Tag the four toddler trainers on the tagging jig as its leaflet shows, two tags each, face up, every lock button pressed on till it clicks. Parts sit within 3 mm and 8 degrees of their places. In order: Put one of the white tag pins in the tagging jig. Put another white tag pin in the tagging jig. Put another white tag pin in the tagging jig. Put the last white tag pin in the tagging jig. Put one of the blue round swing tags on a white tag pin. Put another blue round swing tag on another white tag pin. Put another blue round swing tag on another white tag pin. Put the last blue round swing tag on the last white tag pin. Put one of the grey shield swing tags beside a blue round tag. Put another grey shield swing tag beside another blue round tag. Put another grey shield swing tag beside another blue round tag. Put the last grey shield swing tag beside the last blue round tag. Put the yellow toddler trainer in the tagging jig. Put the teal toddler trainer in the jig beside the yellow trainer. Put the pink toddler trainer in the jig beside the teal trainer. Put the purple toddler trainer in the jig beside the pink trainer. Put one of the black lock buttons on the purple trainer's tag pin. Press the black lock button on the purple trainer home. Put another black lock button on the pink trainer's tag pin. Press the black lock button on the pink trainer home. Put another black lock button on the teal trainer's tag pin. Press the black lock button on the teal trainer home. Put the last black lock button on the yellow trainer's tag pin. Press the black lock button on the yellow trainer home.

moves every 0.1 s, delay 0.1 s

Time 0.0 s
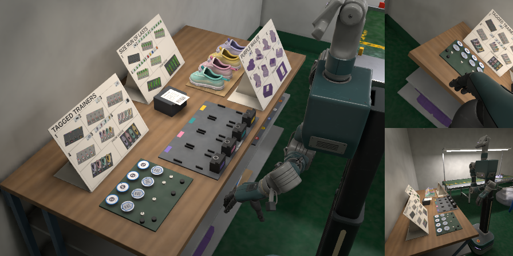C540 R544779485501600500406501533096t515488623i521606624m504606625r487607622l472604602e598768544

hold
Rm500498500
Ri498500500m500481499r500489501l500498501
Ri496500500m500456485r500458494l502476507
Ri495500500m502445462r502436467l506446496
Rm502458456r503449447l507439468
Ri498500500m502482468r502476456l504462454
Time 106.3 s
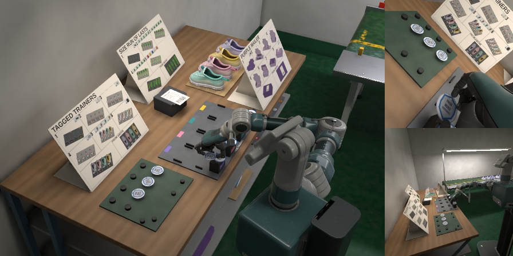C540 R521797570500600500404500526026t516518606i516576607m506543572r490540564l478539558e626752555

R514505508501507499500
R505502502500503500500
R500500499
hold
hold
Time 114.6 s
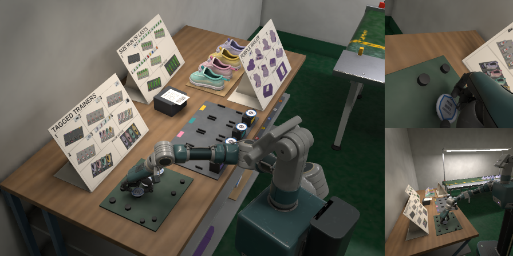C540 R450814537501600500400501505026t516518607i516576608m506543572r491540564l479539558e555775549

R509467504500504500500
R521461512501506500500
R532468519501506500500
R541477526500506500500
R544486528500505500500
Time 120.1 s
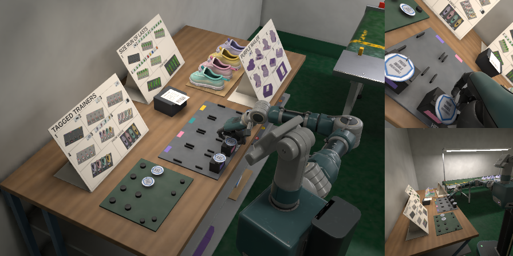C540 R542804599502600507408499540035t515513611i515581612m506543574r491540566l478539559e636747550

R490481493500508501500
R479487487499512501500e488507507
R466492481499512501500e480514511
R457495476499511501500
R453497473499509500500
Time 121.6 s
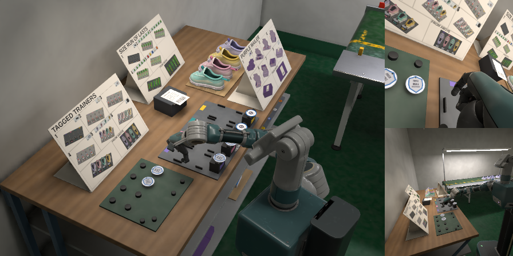C540 R484797567501600501441499581035t515513611i515581612m506543574r491540566l478539559e579770558

R454507474500511500500
R457514475499512501500e451504480
R462521478499512501500e459505479
R475525485500508501500
R487525491
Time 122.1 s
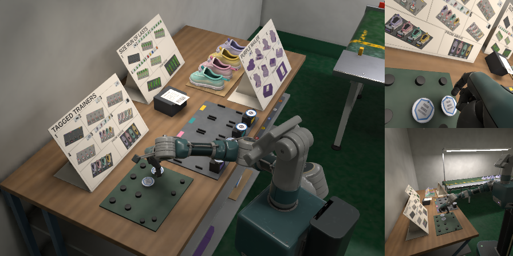C540 R461802554501600500459501591035t515513611i515581612m506543574r491540566l478539559e551773549

R496516497
hold
R500500499
hold
R500501498
R501507498
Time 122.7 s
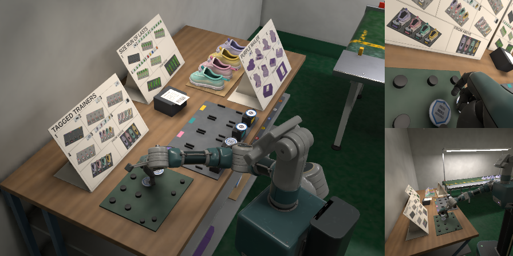C540 R458810552500600500461500592035t515513611i515581612m506543574r491540566l478539559e549776546

R501514498500501500500
R501517499
R501514499
R501508499
R500502499
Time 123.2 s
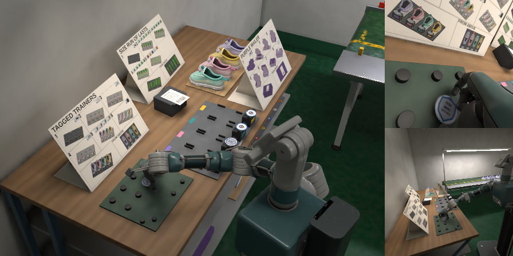C540 R458816552500600500462500593035t515513611i515581612m506543574r491540566l478539559e550779544

hold
hold
Rt501505496i501495496
hold
hold
Rt500503499i500497499
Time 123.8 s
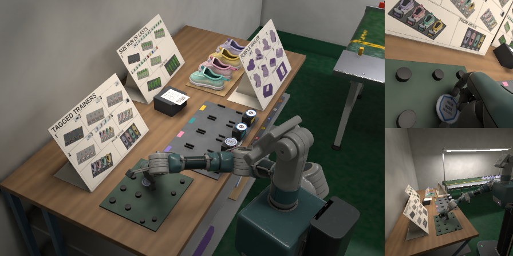C540 R458817552500600500462500593029t516516608i516577609m506543574r491540566l478539559e550779544

Rt500501499i500498499
R500499499m500500499r500500499l500500499
hold
Rm500500498r499500498
hold
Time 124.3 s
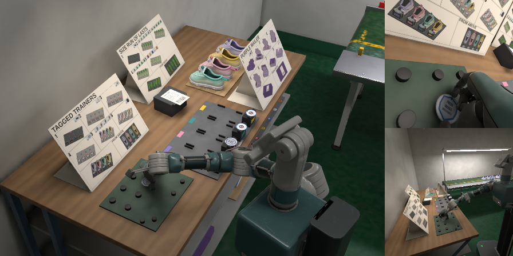C540 R458817552500600500462500593027t516518606i516576607m506543573r490540565l478539558e550779544

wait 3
R500498498
hold
hold
R500499499
R500496499
R501492499
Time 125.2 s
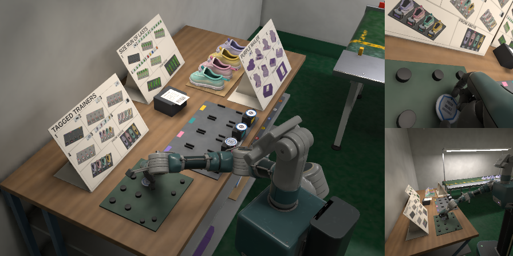C540 R458816552500600500462500593027t516518606i516576607m506543572r490540564l478539558e550779544

R501492499
R500495499
hold
hold
hold
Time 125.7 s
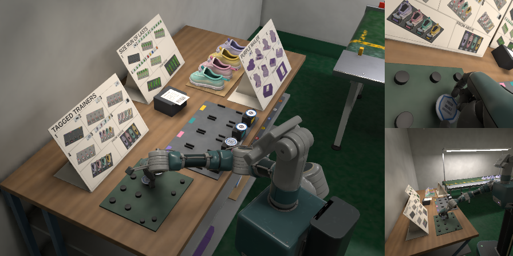C540 R458814552500600500462500593027t516518606i516576607m506543572r490540564l478539558e549778545

R501483499500497500500
R504466501500494500500e503484511
R514458509500491500500e515481518
R526463517500489500500e528484522
R537477525500490500500e541491522
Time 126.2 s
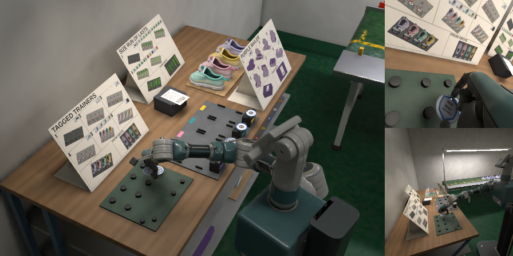C540 R462801555500600500453500588027t516518606i516576607m506543572r490540564l478539558e552773549

R543490529500491500500e549495519
R545498530500491499500
R545499531500491500500
R545500531500491500500
R545500531500491500500
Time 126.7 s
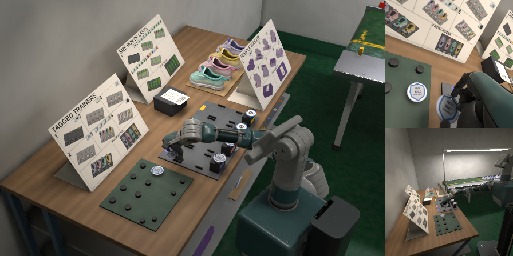C540 R484797571500600500439500579027t516518606i516576607m506543572r490540564l478539558e577770558

R545499531500491500500
R545499531500492499500
R545499531500492499500e549482498
R545500531500491500500
R546500531500491500500
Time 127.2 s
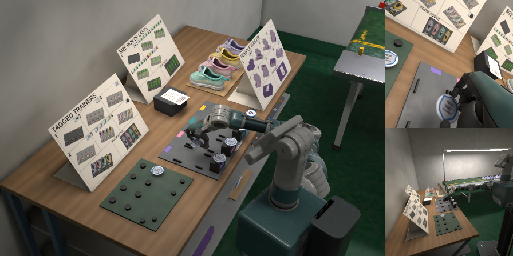C540 R508797588501600500427501568027t516518606i516576607m506543572r490540564l478539558e604764559

R545499531500492500500
R545499531501492500500
R545499531501491500500
R545499531500491500500
R545499532500492499500
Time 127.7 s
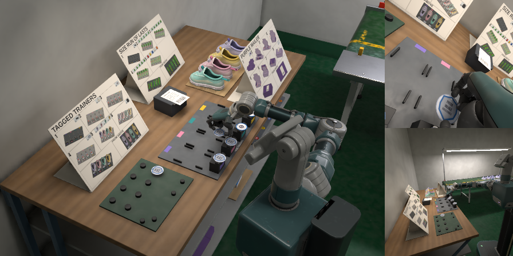C540 R532797606500600500417500556027t516518606i516576607m506543572r490540564l478539558e624755555

R545500532500492499500
R544502529500492499500
R536507523500493500500
R525511516501495500500
R512509508501497500500
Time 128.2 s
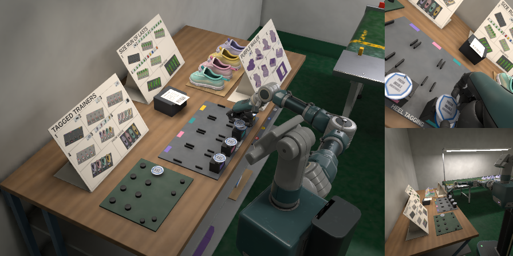C540 R553799621500600499410500544027t516518606i516576607m506543572r490540564l478539558e631750552

hold
hold
R500499498
hold
R500501499
R498503499
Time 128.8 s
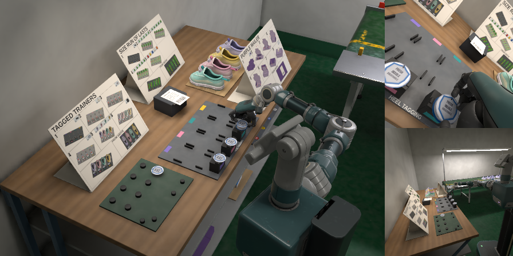C540 R555800623500600500410500543027t516518606i516576607m506543572r490540564l478539558e631751552

R498505500
R499505500
R500503499
hold
hold
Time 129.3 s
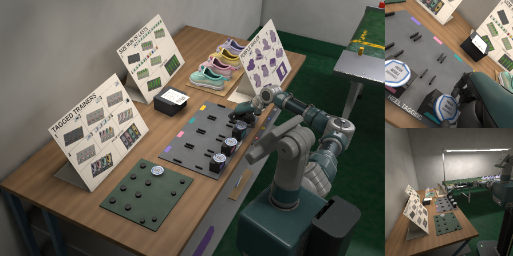C540 R554803623500600500410500543027t516518606i516576607m506543572r490540564l478539558e630752553

hold
hold
R500502499499500500500
R500505499
R500505499
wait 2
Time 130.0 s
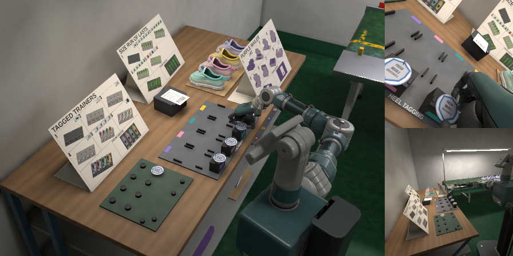C540 R554805624500600499410500543027t516518606i516576607m506543572r490540564l478539558e630753553

hold
R500499498
Rl501500499
hold
Ri500501500l500500501
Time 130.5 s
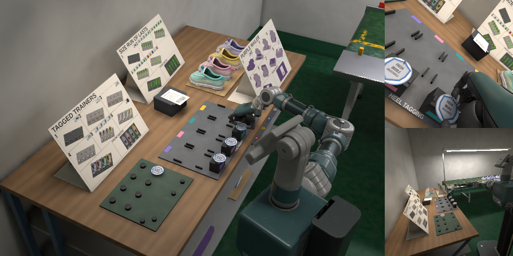C540 R554805623500600499410500543027t516518606i516576607m506543572r490540564l478539558e630753553

Rt500499500l500500501
Rt500498501i500502500
Rt499495505i499504504m500500501r500500501
Ri499504504
Rt499497503m500500502r500500501l500500501
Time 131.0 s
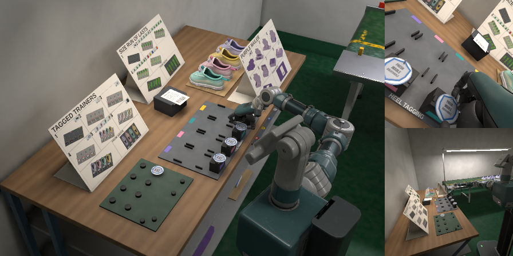C540 R554805623500600499410500543030t516516608i516578608m506543572r490540564l478539559e630753553

Ri500501501r500500501
Rl501500501
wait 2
R498488498
R494477495500501500500
R480477486500503500500
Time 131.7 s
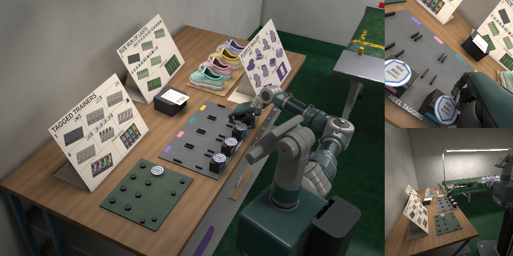C540 R554802623500600499410500543034t515513611i515581612m506543574r490540566l479539560e630752553

R465486476500503500500
R455493471500502500500
R453497470500502500500e484507507
R453498469500502500500
R454498469501502501500
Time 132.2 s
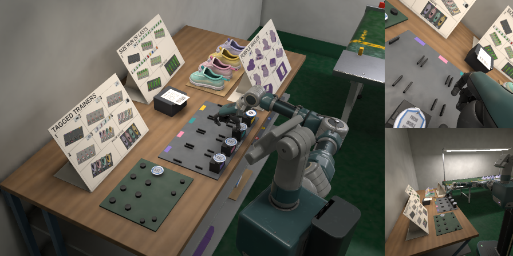C540 R534797611500600499412501547034t515513611i515581612m506543574r490540566l479539560e625754555

R453499469500502501500
R453500470500502500500
R453499470500502500500
R454500469500503500500
R454499469
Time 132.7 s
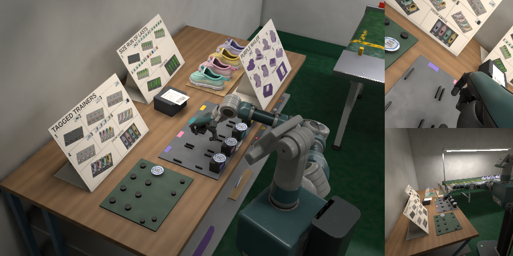C540 R510796595500600499414501551034t515513611i515581612m506543574r490540566l479539560e611760559

R453499470501502500500e461509505
R453499470501502500500
R454500469500502500500
R454503470500502500500
R455507471500503500500
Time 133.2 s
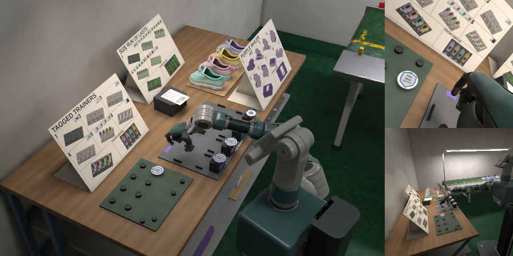C540 R485797580501600499416501554034t515513611i515581612m506543574r490540566l479539560e589766561

R457514472500503501500
R462521475501503501500
R475527482
R487526490
R496516496
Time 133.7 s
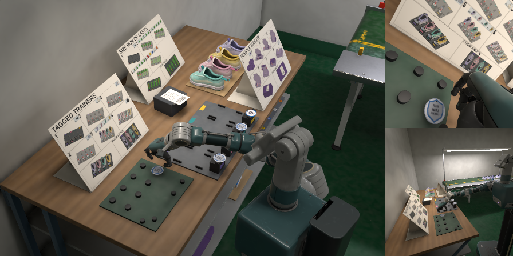C540 R467807568500600500418500558034t515513611i515581612m506543574r490540566l479539560e570772556

R499506498
hold
hold
R500507499500498500500
R500514499500496500500e503501500
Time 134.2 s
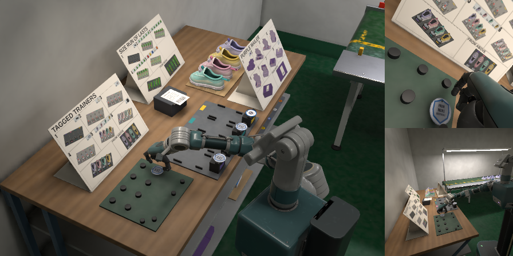C540 R466810568500600500418500557034t515513611i515581612m506543574r490540566l479539560e569774555

R501517500
R501513500500498500500
R500508498
R500502498
hold
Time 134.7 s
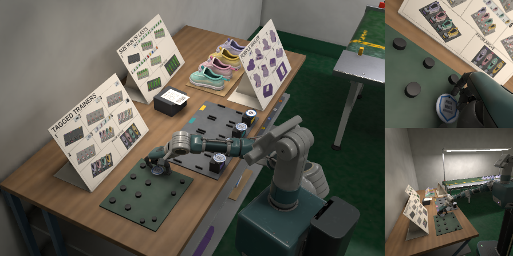C540 R466817568500600500416500554034t515513611i515581612m506543574r490540566l479539560e570776554

hold
Rt501505496i501495496
hold
Rt501504496
Rt500503498i500497499
Rt500501499i500499499
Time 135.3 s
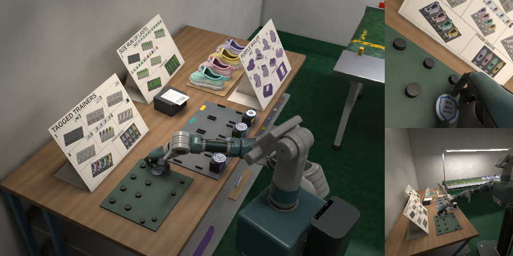C540 R466817568500600500416500554027t516518607i516576608m506543574r490540566l479539560e570776554

Ri500499500m500500499r500500499l500500499
hold
R500499499m500500498l500500498
Rr500501499
R500498499
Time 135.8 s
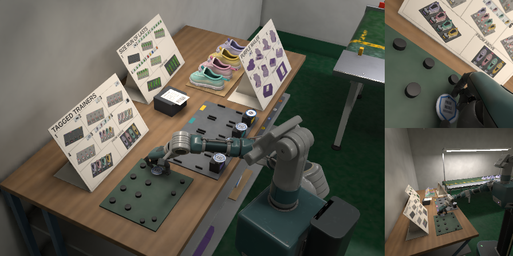C540 R466816568500600500416500554026t516518606i516576608m506543572r490540565l478539558e570776554

hold
Rt500501500
R500496498
R500492498
R500492499
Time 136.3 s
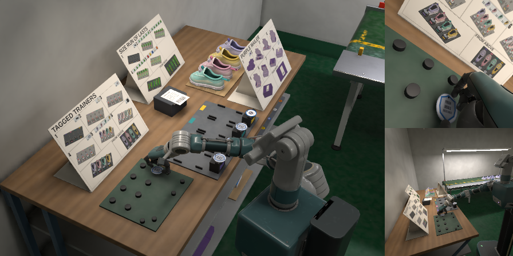C540 R466815568500600500416500554026t516518606i516576608m506543572r490541564l478539558e570775555

R501496499
hold
R500499499
hold
R500490499500501500500
R501474499
